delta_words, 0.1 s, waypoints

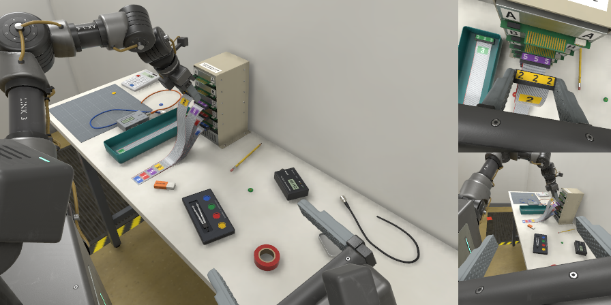R 33 313 222, -43 20 88, 81 -35 47, 110. L -126 537 931, 35 87 33, 69 0 -73, 54. Base. Camera 748, -1 64 77, 100 1 0

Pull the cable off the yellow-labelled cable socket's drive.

R right 1 down 1 away 1 tipaway 0 L left 19 up 30 near 14 tipright 1 close 10 B500500500
